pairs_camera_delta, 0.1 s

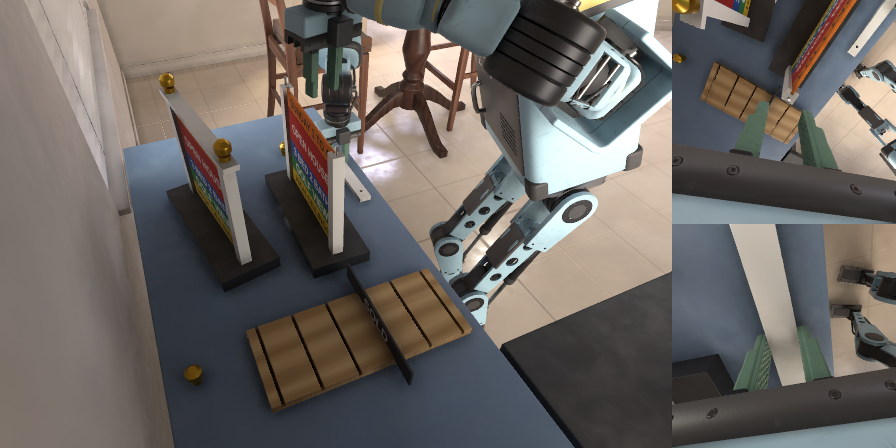R 5 -173 1246, 1 71 70, 91 -29 28, 29. L -22 -221 736, -5 72 69, 75 -43 51, 33. Base. Camera 761, 0 -72 -70

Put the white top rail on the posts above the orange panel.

R: position x=+0 y=-18 z=-21 rotation rx=+0.0 ry=+0.0 rz=+0.0 grip=-29 | L: position x=+0 y=+0 z=+0 | base forward=+0 left=+0 turn_left=+0.0
